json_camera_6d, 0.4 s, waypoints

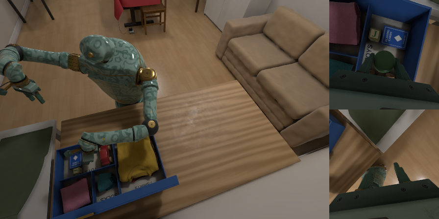R -713 -53 831, -7 63 78, -96 -24 11, 54. L -425 263 815, -41 59 70, -31 -81 50, 53. Base. Camera 1677, 4 -54 -84
{"right": {"position": [-0.713, -0.053, 0.831], "rotation": [-0.255, 0.743, -0.619, -0.965, -0.240, 0.110], "gripper": 0.054}, "left": {"position": [-0.425, 0.263, 0.815], "rotation": [-0.859, 0.009, -0.512, -0.310, -0.806, 0.505], "gripper": 0.053}, "base": [0.000, 0.000, 0.000]}

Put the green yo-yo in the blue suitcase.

{"right": {"position": [-0.713, -0.053, 0.831], "rotation": [-0.255, 0.742, -0.619, -0.965, -0.240, 0.110], "gripper": 0.054}, "left": {"position": [-0.426, 0.269, 0.824], "rotation": [-0.858, 0.009, -0.513, -0.310, -0.806, 0.505], "gripper": 0.050}, "base": [0.000, 0.000, 0.000]}
